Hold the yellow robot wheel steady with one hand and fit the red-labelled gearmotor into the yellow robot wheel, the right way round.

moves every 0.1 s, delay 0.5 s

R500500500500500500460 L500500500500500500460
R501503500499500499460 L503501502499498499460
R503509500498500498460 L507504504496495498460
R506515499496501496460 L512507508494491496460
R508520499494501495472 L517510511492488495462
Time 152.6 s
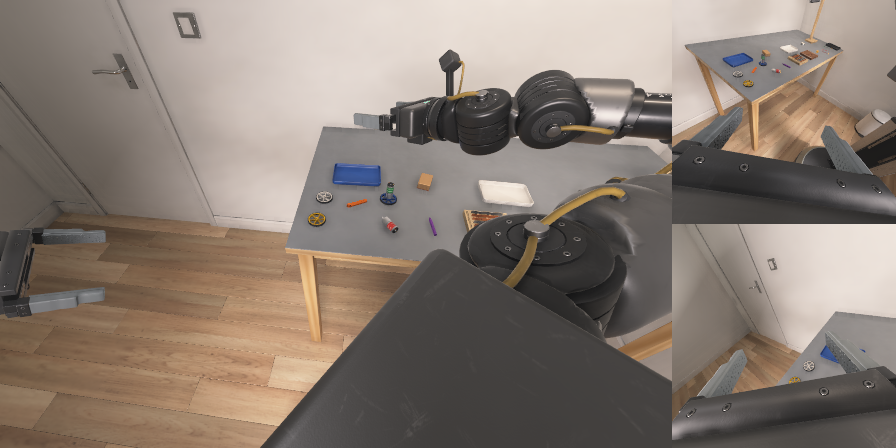C547 R516565391438528574578508562110e620536321 L404590315579543543547503412110e360561221

R509524499494501495500 L521512512491486494500
R511527500494501494500 L524513513491486493500
R512530499493501494500 L528514515491486492500
R513533499493501494500 L531516516491486492500
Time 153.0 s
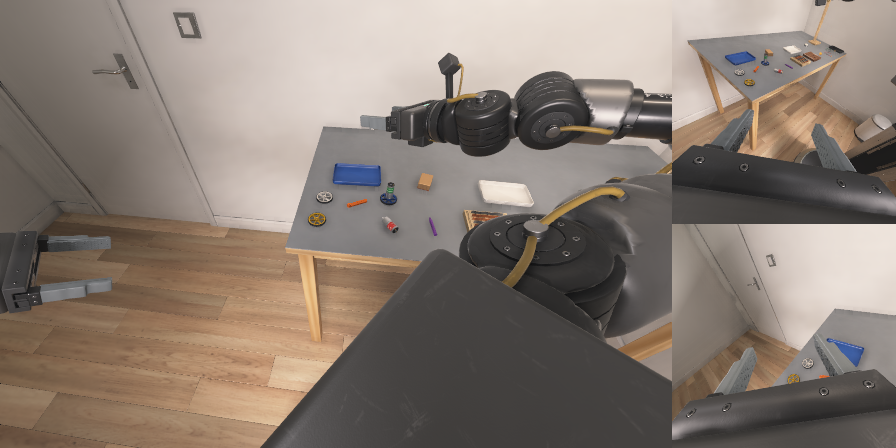C547 R518569391440532573578508562066e620535321 L407592317577543547553496415067e361565221

R514534500493501494500 L533518517492486492500
R515536499493500494500 L536519518493486492500
R515537499494500494500 L537519518493486491500
R516538499494501494500 L538520517493486491500
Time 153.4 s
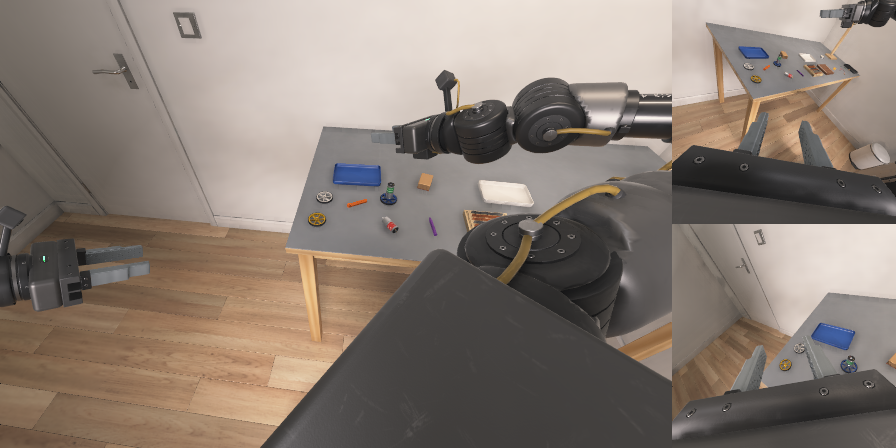C547 R522580391444544570580507560052e620533321 L418598323571543556568479430044e364576222

R516539499493501494500 L539521518493486491500
R517540498493501494500 L539521518493486491500
R517540498494501494500e497508508 L540522518494486490500
R517540498494501494500e497509509 L539521518494486490500
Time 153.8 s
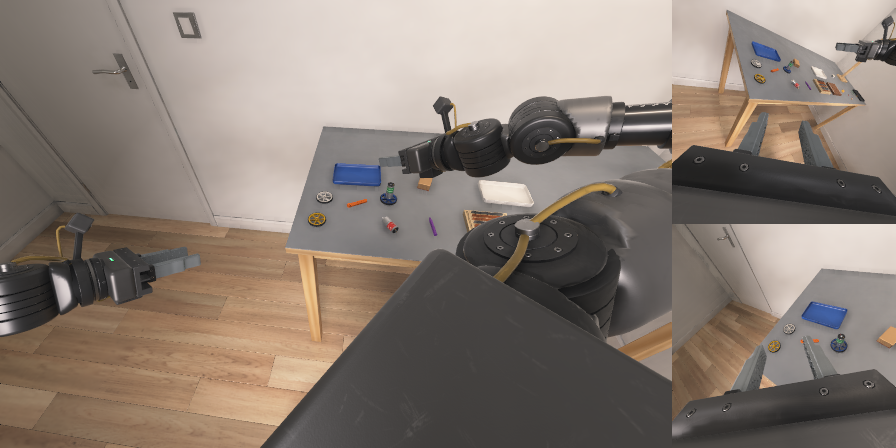C547 R528596390449556565581506559052e619534322 L433606331563542565577462449044e372588228

R516539498493501494500e495509511 L538520517494486489500
R516539498493501494500e494506513 L536519516495486489500
R516538498493501494500e493505514 L535519516496487489500
R515535497494501494500e492506514 L532517516496487489500
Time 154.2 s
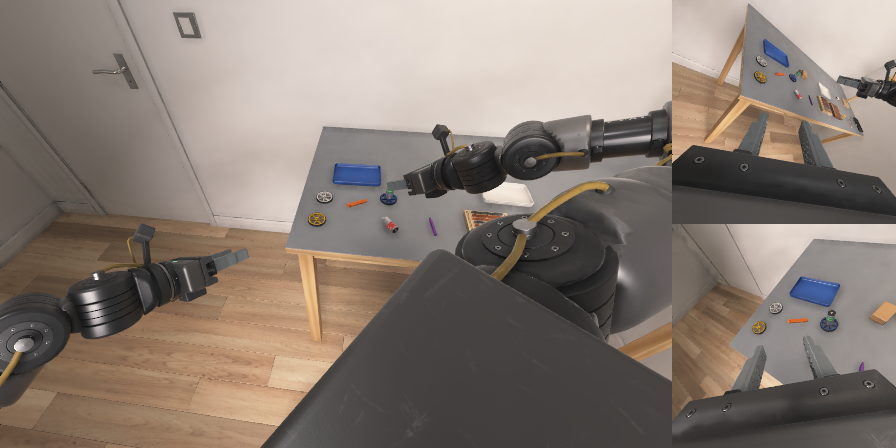C547 R536614390455566560582504557052e618536325 L450615339555540573579446470044e384601234

R514534497494501494500e492508514 L529517514496487488500
R514533497493501494500 L527516513497487488500
R512531497494501495500 L525514512498488490500
R510529497496501496500 L523513510498491492500
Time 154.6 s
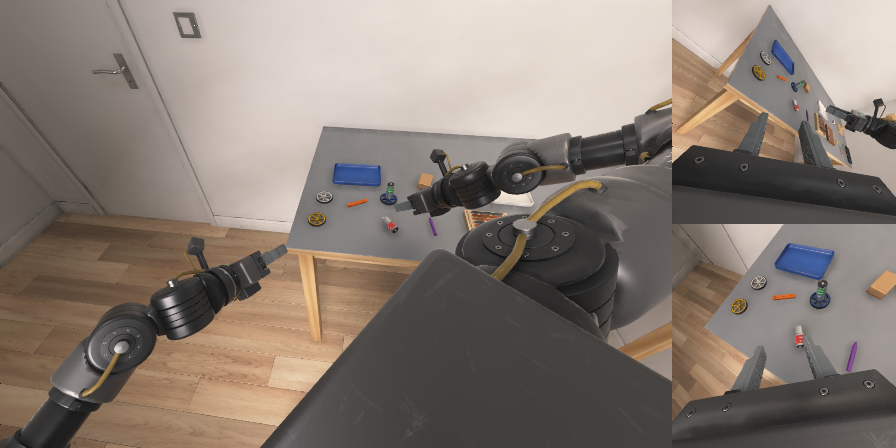C547 R543631389462575553583503556052e615540331 L466624347546538580573432491044e401614239

R508524499497500497500 L518510507499494495500
R505518499 L512506505
R502510500 L506503502
R501505499 L502502500
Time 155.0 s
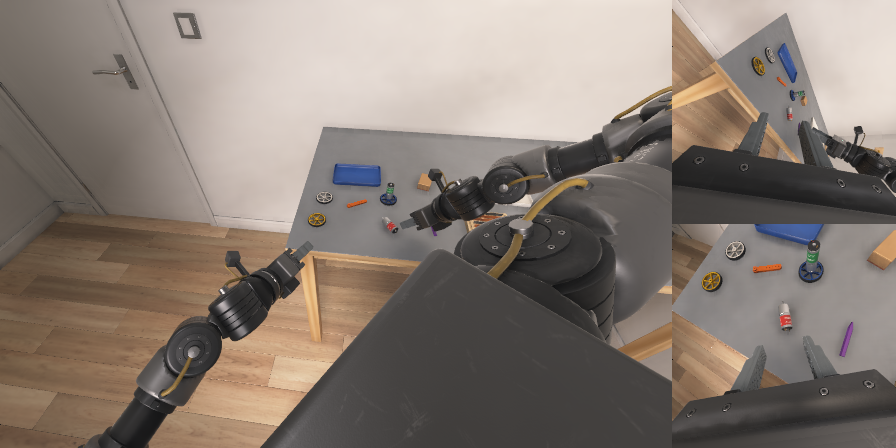C547 R549646388469583546584501554052e611543337 L479631353536535586559420508044e419623240

R500502500 L501500500
hold
hold
R499500500500500500490
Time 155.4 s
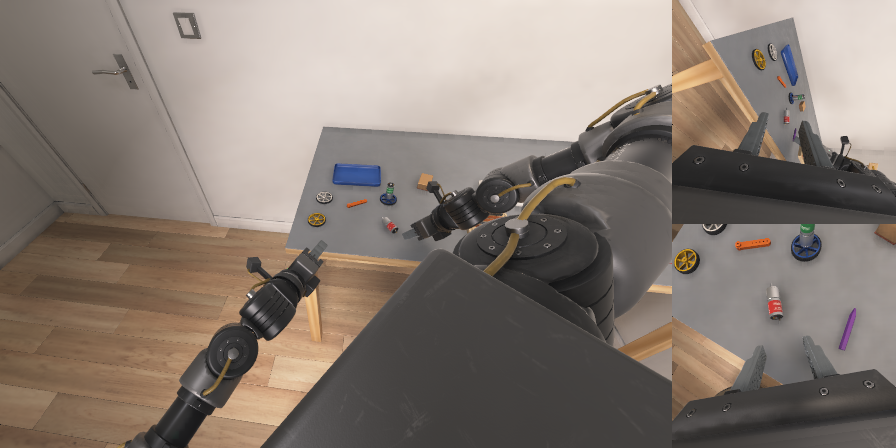C547 R551654388471585544584500554052e609546341 L484634355533535588555417512044e426624241

R496501504496501498500
R493503509491501495500
R489504514489501493500
R486505519489501492500
R486506520489501493500
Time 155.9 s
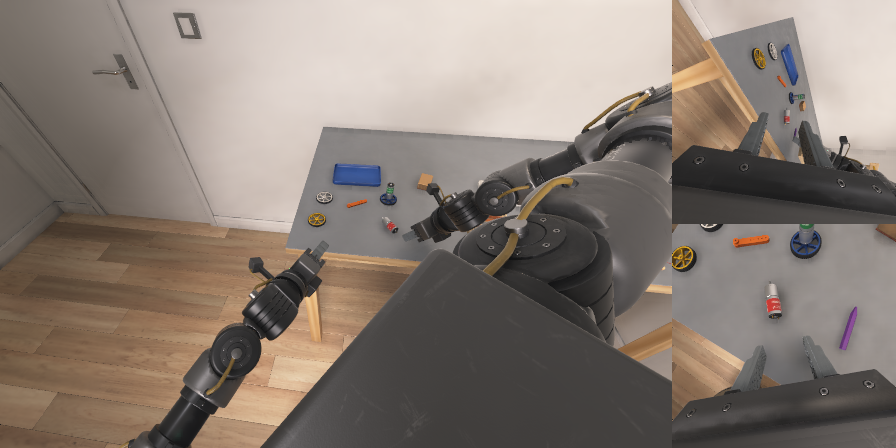C547 R551655388471585544584500554052e608546342 L485634356533535588555417512044e426624242

R486507519490501494500
R486507519491502494500
R485508519491502494500
R484510519494501495500
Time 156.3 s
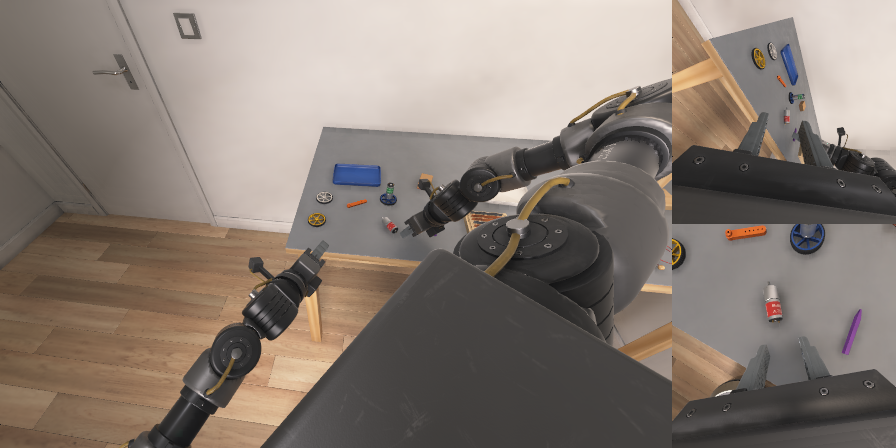C547 R548657393478592533585500553042e602551349 L485634356533535588555417512044e426624242

R486511518497500497500
R489511515
R493509509
R497507504
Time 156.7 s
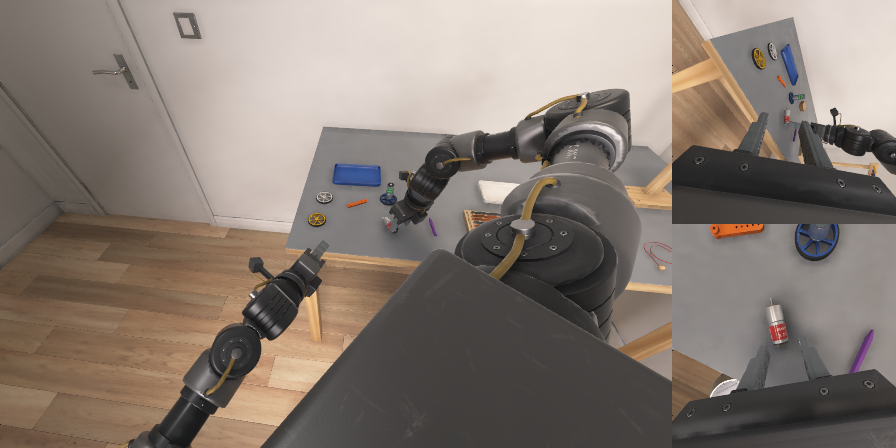C547 R541660401487597520586501551042e589558359 L485634356533535588555417512044e426624242

R499505502
hold
hold
hold
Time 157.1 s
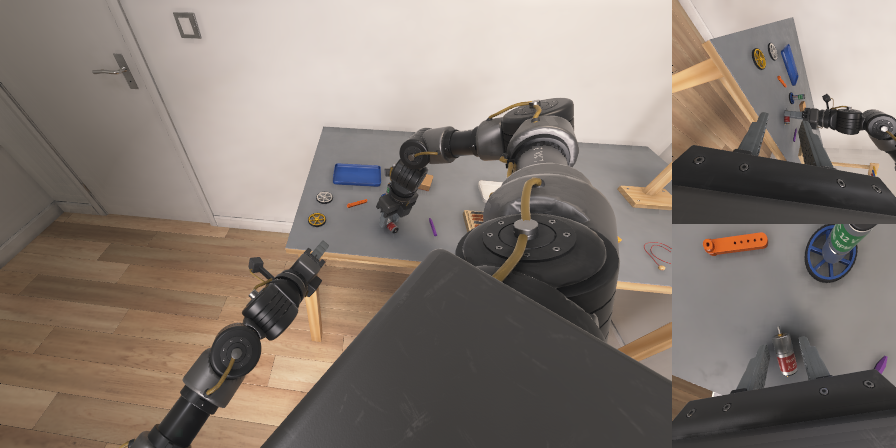C547 R536665408491598515586500551042e580563364 L485634356533535588555417512044e426624241

R500499499500500500460
R500500499500500500460
R500500500500500500460
R500500500500500500469
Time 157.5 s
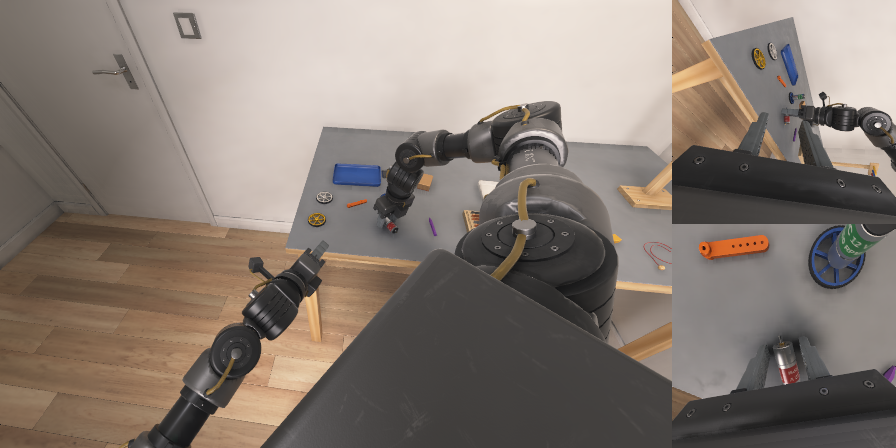C547 R535667409491598515586500551042e579564364 L485634356533535588555417512044e426624242

hold
hold
R499493499
R497482498
R489471492500500502500
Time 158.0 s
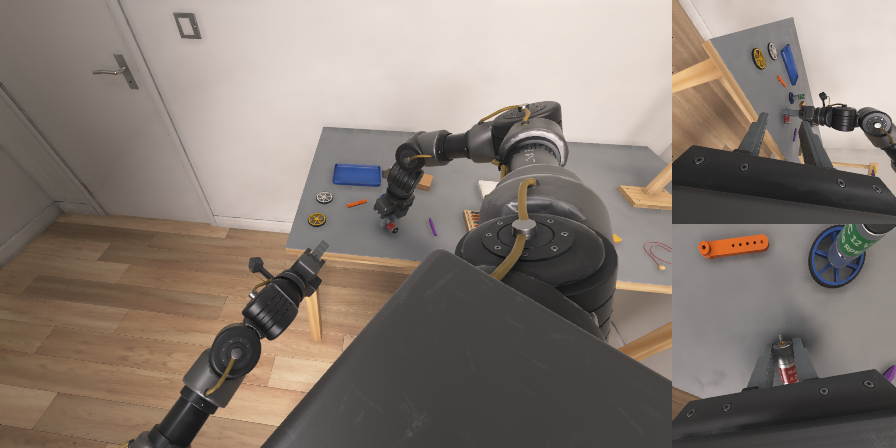C547 R536667409491598515586500551024e579564364 L485634356533535588555417512044e426624242

R477465484500499506500
R469465478499499509500
R463470475499499511500
R460476472499499511500
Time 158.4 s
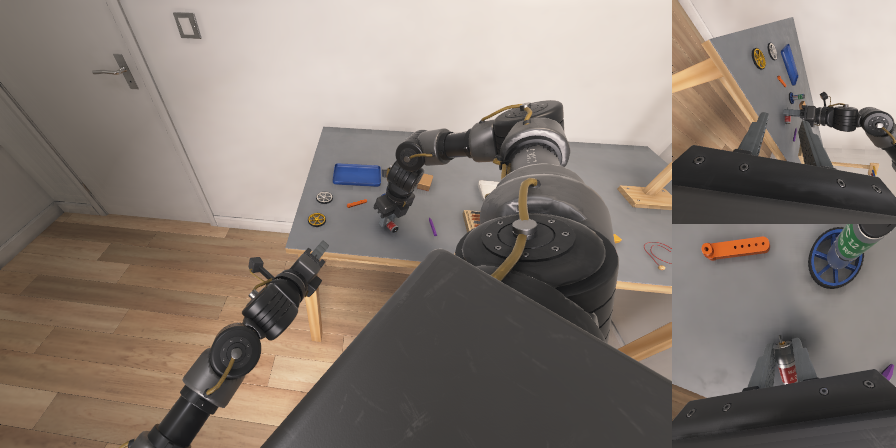C547 R535663409491598515586500551024e581562364 L485634356533535588555417512044e426624241

R458479471499498511500
R457482470499498511500
R457485469499499511500
R456488468499499511500
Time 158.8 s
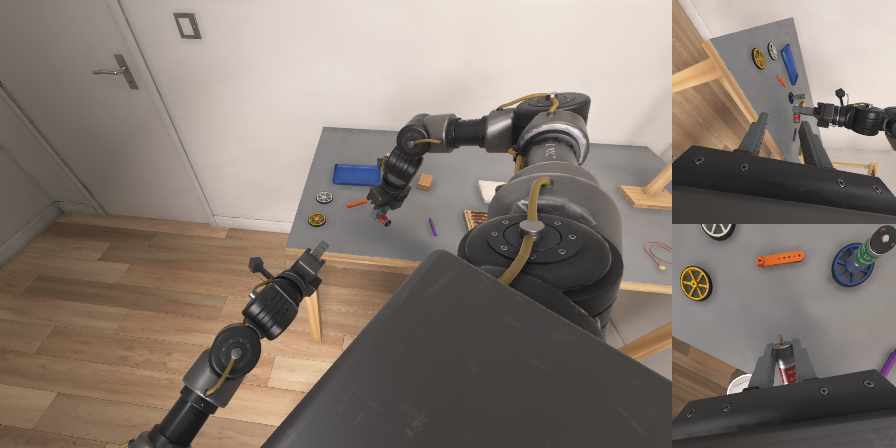C547 R523649400479597515585510552024e586558362 L485634356533535588555417512044e426624242

R457489469499499512500
R460491471499499510500e490502507
R468494475499499507500
R476496481500499504500
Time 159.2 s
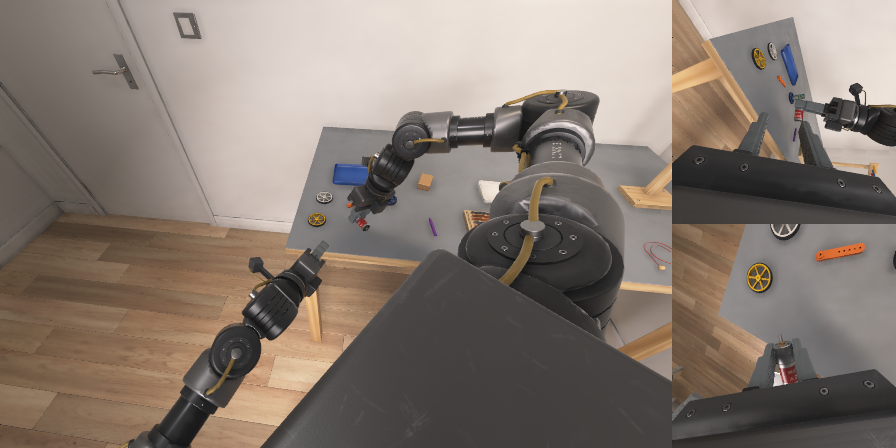C547 R504641387464592513581524554024e585557362 L485634356533535588555417512044e426624242

R485499486
R491500491
R495500495
hold
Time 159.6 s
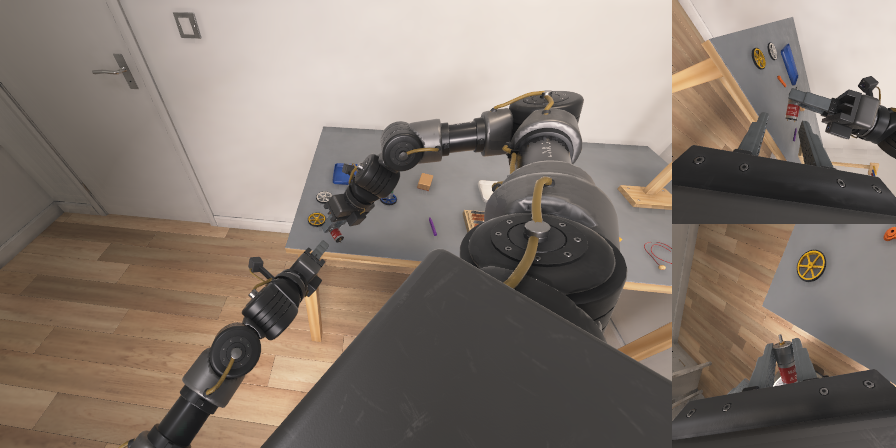C547 R487637375451586512576536554024e581558364 L485633356533535588555417512044e426624242

hold
hold
hold
Le496497502
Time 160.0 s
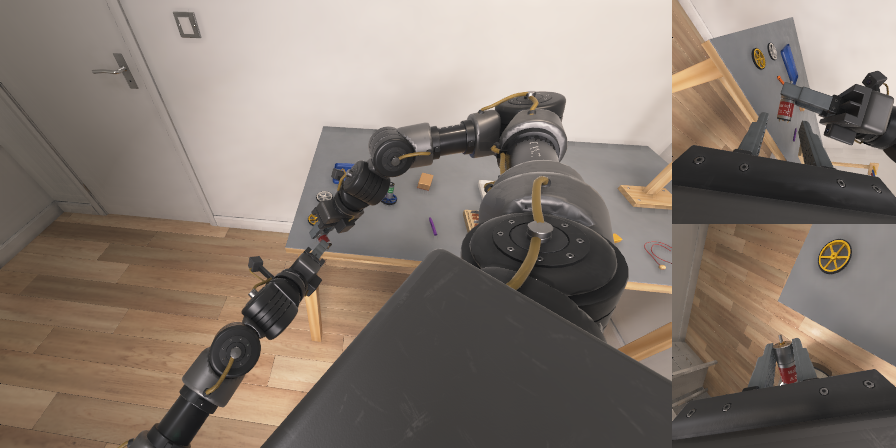C547 R483637371450586512575537555024e577560366 L485633356533535588555417512044e426624242

Le487490506
R500500499 Le481484510
Le480482512
L500501501e485483512
L502502506e497489510
L505504512
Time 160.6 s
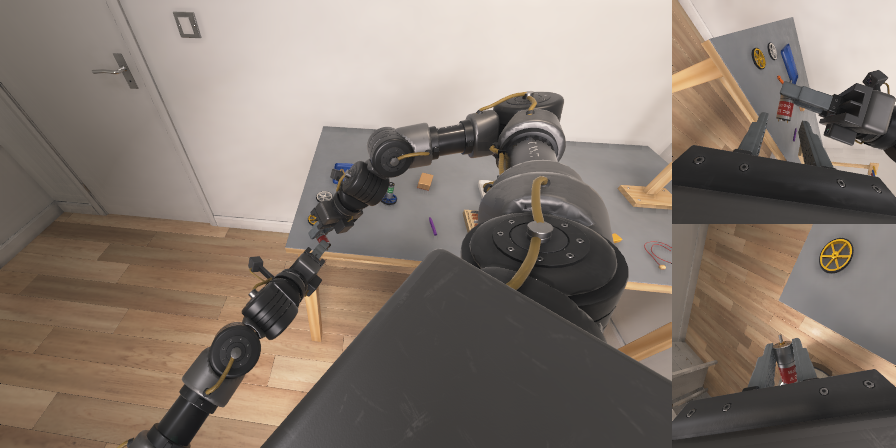C547 R482637371450586512575537555024e577560366 L485633356533535588555417512044e424622243

L506506515
L506505515e510491513
L504504512e507491511
L503503509e506494508
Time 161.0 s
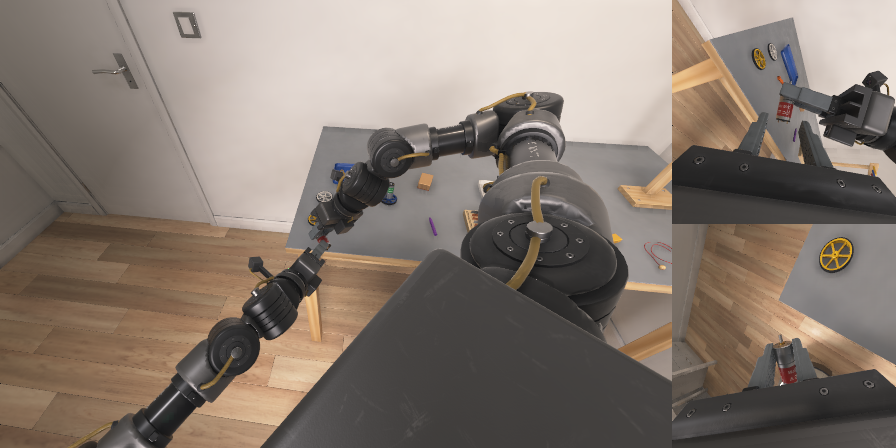C547 R482637370450586512575537555024e577560366 L485634356533535588555417512044e418616248

L502502505e503496506
L501501502e500495505
L500500501
hold
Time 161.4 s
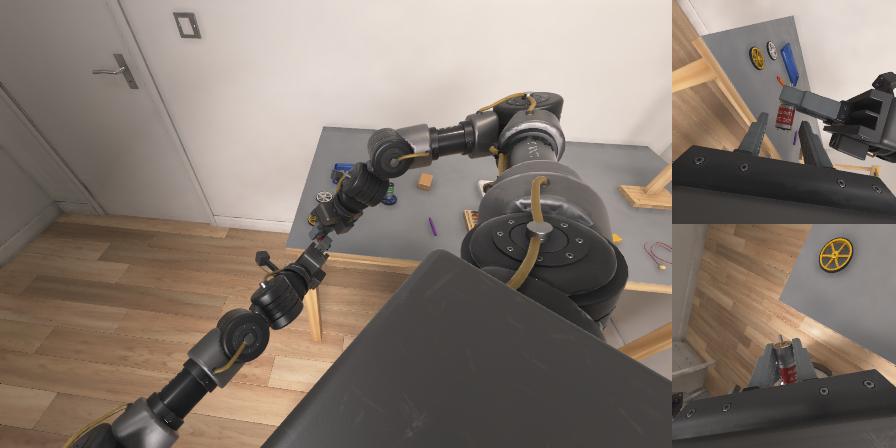C547 R482637370450586512575537555024e577560366 L487636363533534588555417511044e423613253

hold
L500500499500500500460
L500500499500500500460
L500500499500500500460
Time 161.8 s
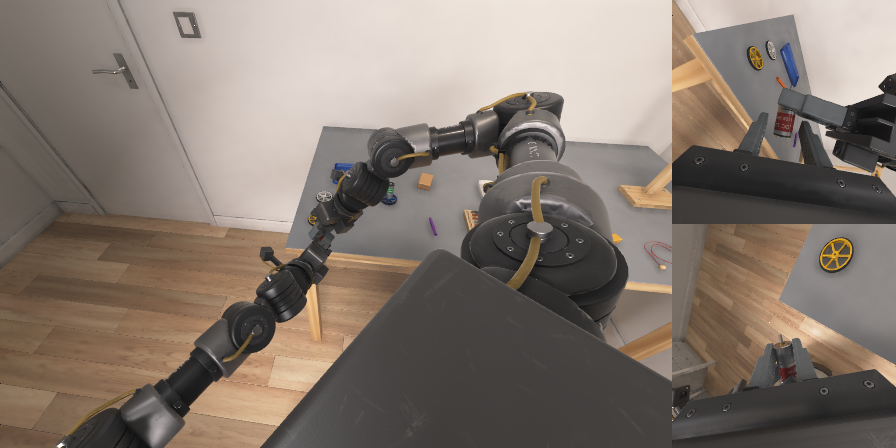C547 R482637370450586512575537555024e577560366 L488637365533535588555417512044e423611255

L500500500500500500472
hold
hold
R500499500500500500514
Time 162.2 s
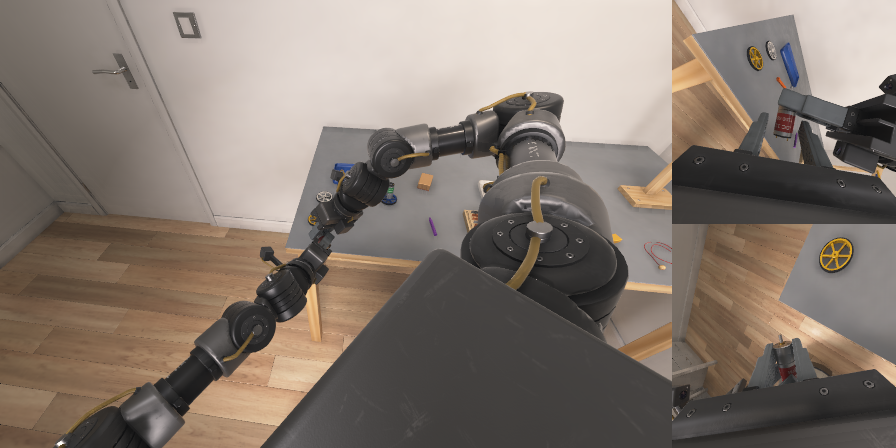C547 R482637370450586512575537555024e577560366 L488637365533535588555417512028e423611255

hold
hold
hold
R501497499500500500540
R505491499500500500540
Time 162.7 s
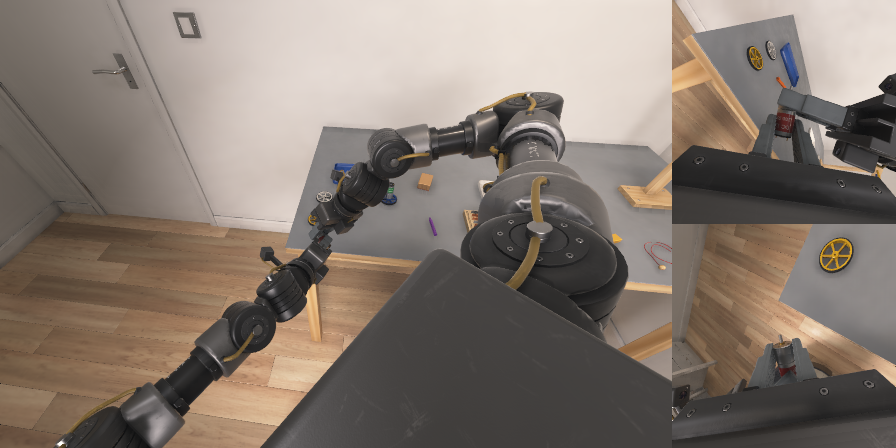C547 R482637370450586512575537555025e577560366 L488637365533535588555417511023e423611255

R510484501500500500530
R514477507501500500500 L500499499
R513478517504501499500 L499499498
R507491531511503499500 L498499496
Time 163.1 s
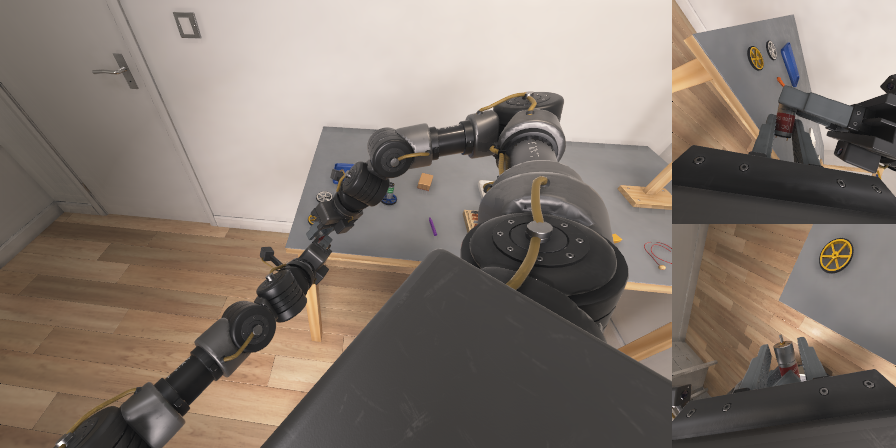C547 R483636370450586512575537555052e577560366 L488637365533535588555418512023e424611255

R499506543516504498500 L494499491
R492519548516504497500 L488498482
R488526547516504497500 L483497474
R487531544516504497500 L481496469
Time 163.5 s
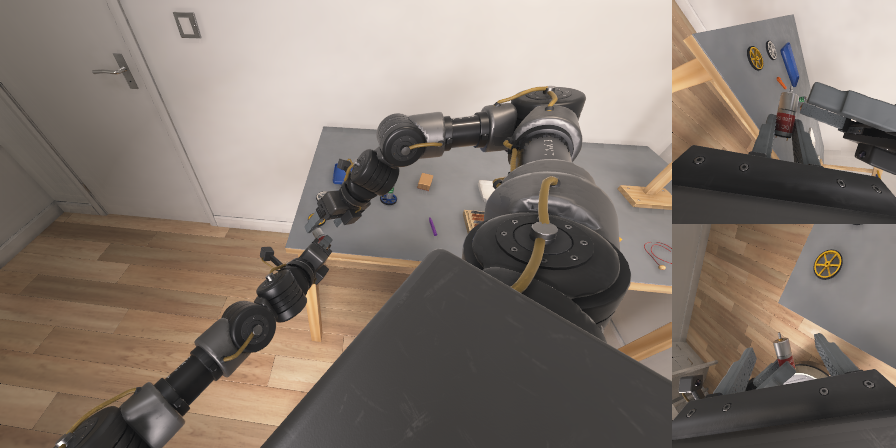C547 R488628374450585515576535555082e582556363 L488637365533535588555418512023e423611255

R488534540515504497500 L481496467
R489538538515504497500 L481496468
R490538533514504497500 L484496474
R492534523510503498500e478522503 L489498482
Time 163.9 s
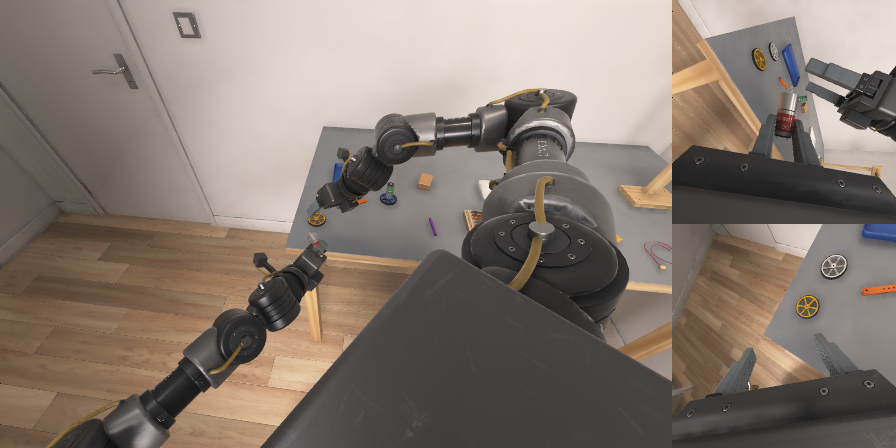C547 R485634394454581536580519557082e577560366 L483636357533535588555418512023e416613249

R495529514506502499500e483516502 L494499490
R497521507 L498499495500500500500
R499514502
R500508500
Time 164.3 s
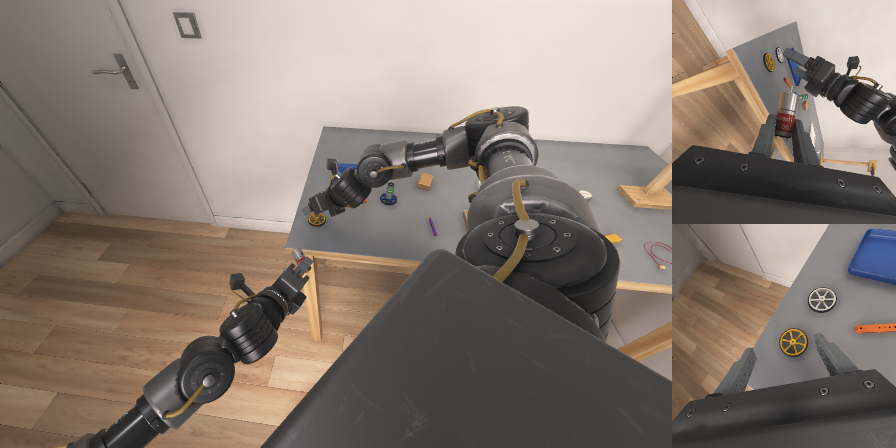C547 R480650410460573555583504555082e566570369 L476635344533535588555417512023e404616239

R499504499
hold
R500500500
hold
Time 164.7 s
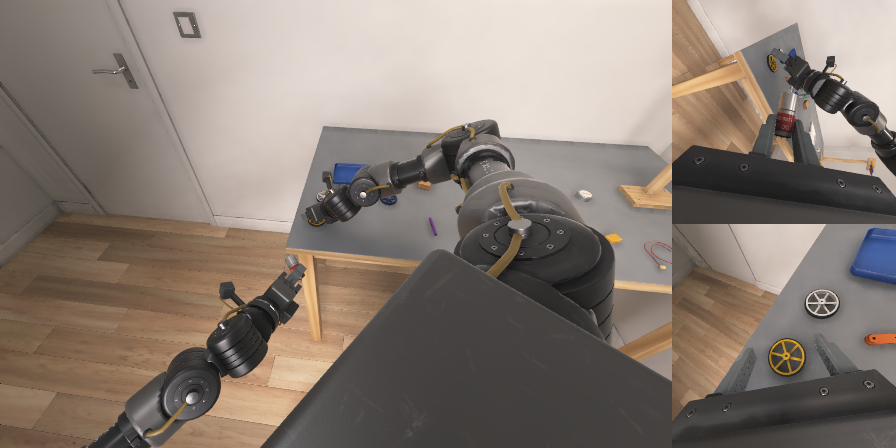C547 R479659415462571560584500554082e561575369 L474634341533535588555417512023e402616237

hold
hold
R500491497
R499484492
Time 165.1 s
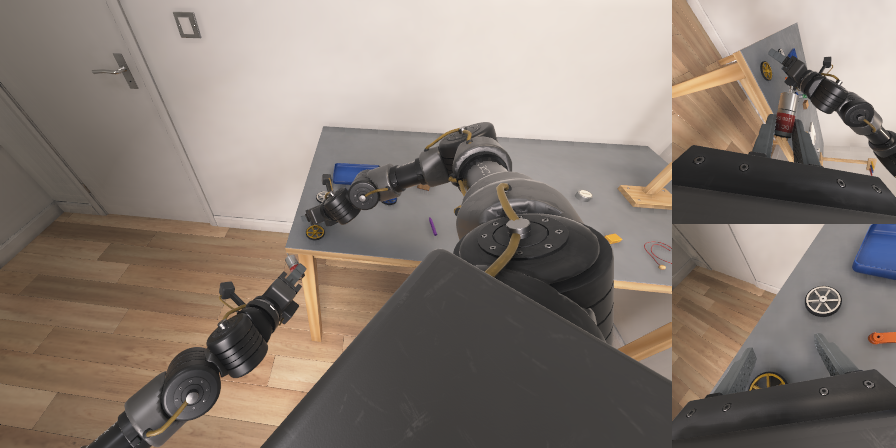C547 R478660415462571560584500554082e561576369 L474634341533535588555417512023e402616237

R498486481
R498493471
R499503472
R499510478
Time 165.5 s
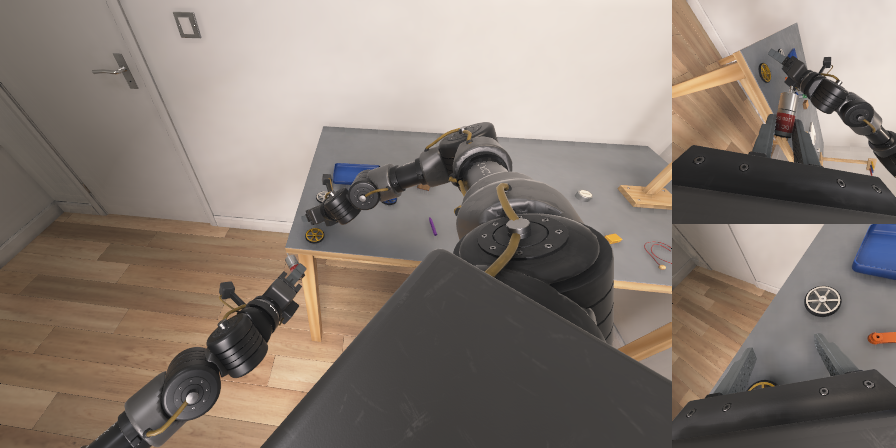C547 R479659414462571560584500554082e561575369 L474634341533535588555417512023e402616237

R499511486
R499509492
R500506496
R500503499
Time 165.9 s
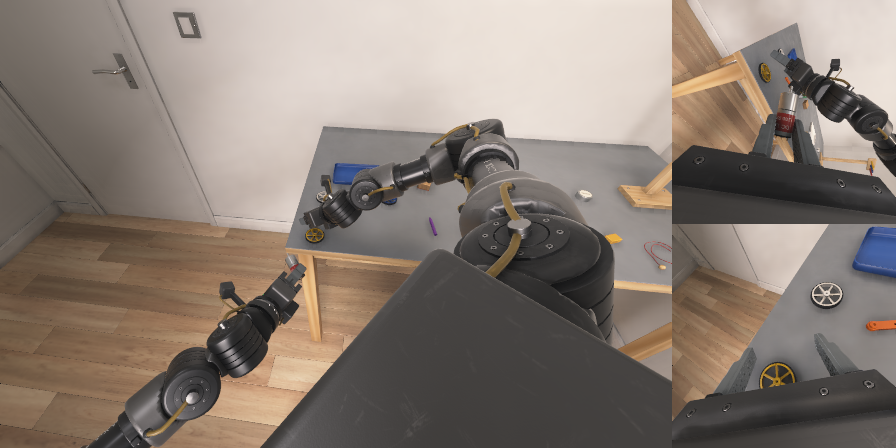C547 R478656404462571560584500554082e563575369 L474634341533535588555417512023e402616237

R500501500
hold
hold
hold
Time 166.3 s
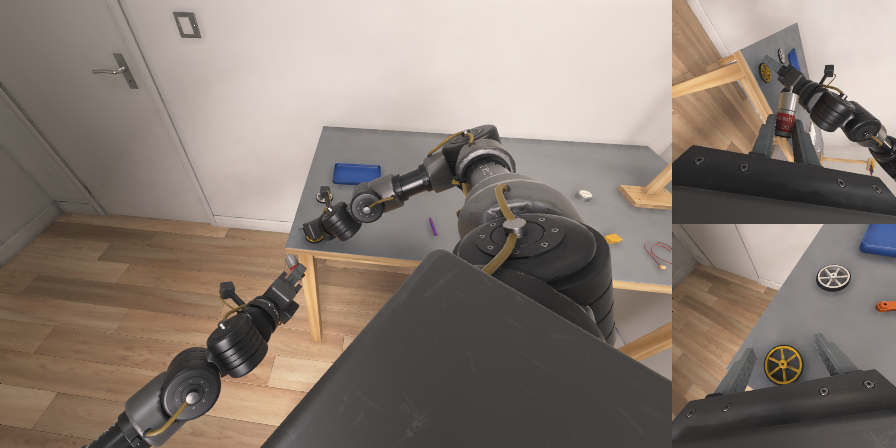C547 R478660400462571560584500554082e562577368 L474634341533535588555417512023e402616237

R500499499499495497490
R500499499498490495500
R500500499497486493500
R500500499497484492500
R499499499497483492500
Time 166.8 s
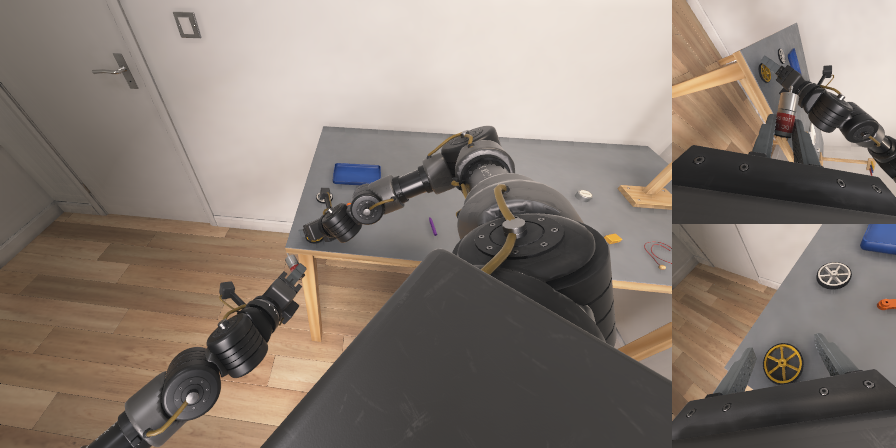C547 R478661400462571560584500554082e562577368 L474634341533535588555417512023e402616237

R500500498497483493500
R500500498497482493500
R500500498497482494500
R499499499497482495500
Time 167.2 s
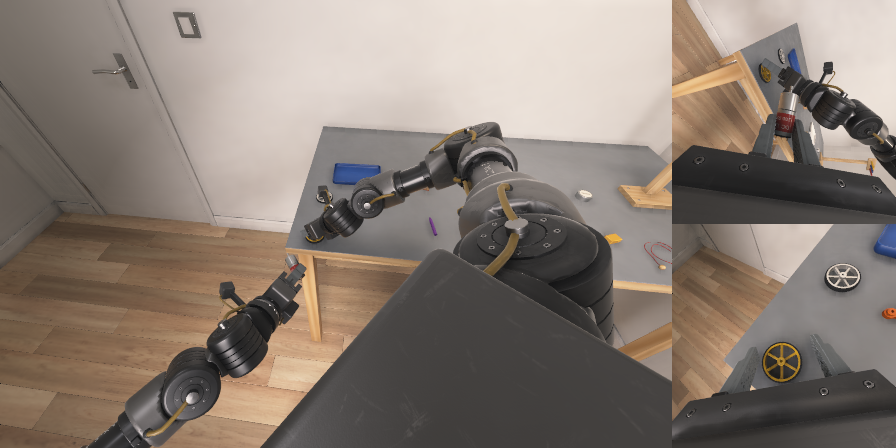C547 R478661400459576551574495567072e563574369 L474634341533535588555417512023e402616237

R500500498497482495500e496491503
R500500498497482495500
R499499498498482496500
R499499498498481497500
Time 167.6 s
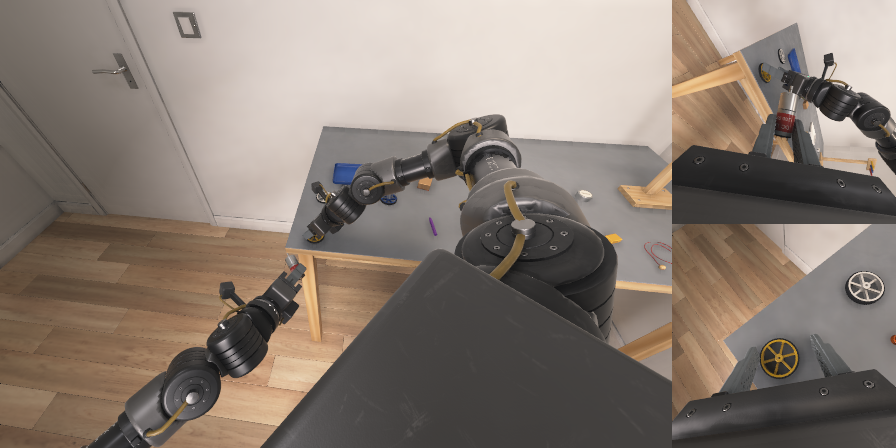C547 R478660399456582536553491584072e563571370 L474634341533535588555417512023e402616237

R500500498497481498500
R500500498497481499500
R499500498498481499500
R499501497498482499500
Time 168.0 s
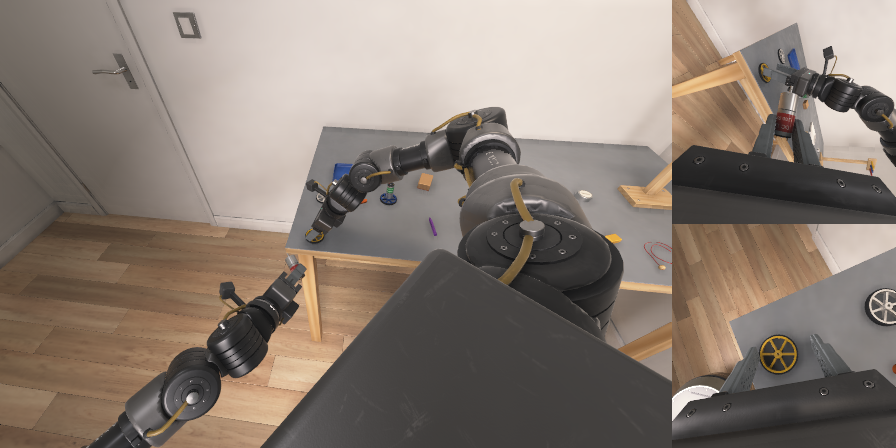C547 R478661398454587520527492596072e561568371 L474634341533535588555417512023e402616237

R499500497498482500500
R500500498498481501500
R500500498497481502500
R499500498497482502500
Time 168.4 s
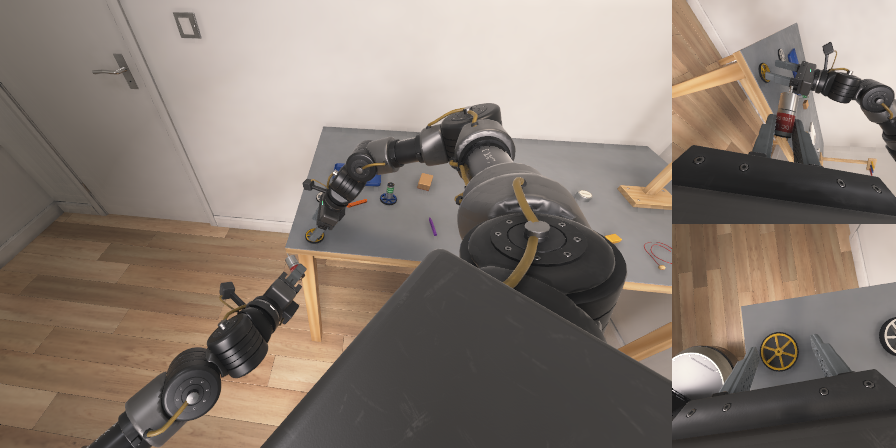C547 R477661397453588503498495600072e558568372 L474634341533535588555417512023e402616237

R500501497498481502500
R500501497498481503500
R499502497497483504500
R499506496498489503500
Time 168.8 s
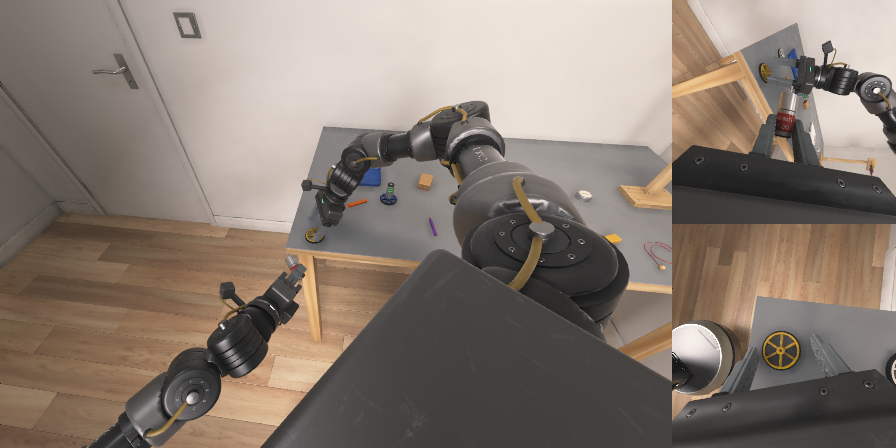C547 R477661396454588487470498595072e552567373 L474634341533535588555417512023e402616237

R500510496
R500509497500499500500
R499506498
hold
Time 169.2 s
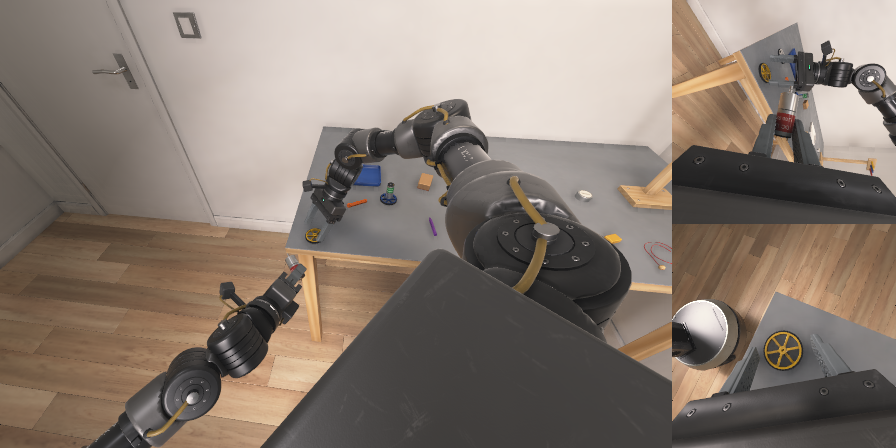C547 R477661395456585471445500583072e543568374 L474634341533535588555417512023e402616237

hold
hold
hold
R500500500500500500460
